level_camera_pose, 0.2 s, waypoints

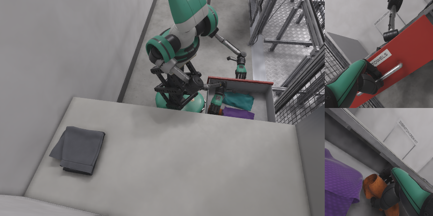R 308 1240 641, -17 85 -50, -29 -53 -80, 58, tips 15 14 123, 21 87 126, 4 87 125, -12 87 121, -28 89 109. L 513 1228 918, -13 77 -63, 16 64 75, 0, tips 15 -39 124, 22 -52 125, 5 -50 125, -14 -53 122, -28 -54 109. Base. Camera 1950, -7 87 49, 100 8 0
R577810410483585450471447420058t500500500i500500500m500500500r500500500l500500500 L628807479487577437516564575000t500500500i500500500m500500500r500500500l500500500 B500500500

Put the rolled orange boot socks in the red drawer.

R577811411483585451472448420076t500481500m500500499 L629806479487577437514564575000t503465481i499510496m500501499r501504498l502507497
